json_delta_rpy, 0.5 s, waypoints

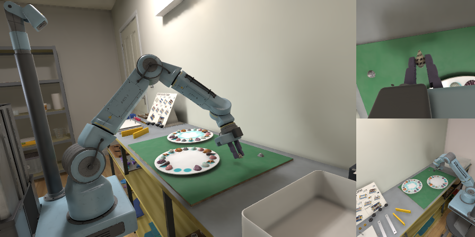R 590 -185 919, 3 -51 -86, -100 -5 0, 18. Camera 58 -699 1221, 46 86 -20, 87 -49 -9

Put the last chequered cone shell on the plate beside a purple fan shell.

{"arm": {"position": {"x": -123.6, "y": 87.2, "z": -10.3}, "rotation": {"roll": -1.0, "pitch": 0.2, "yaw": -24.8}, "grip": 0.14}}
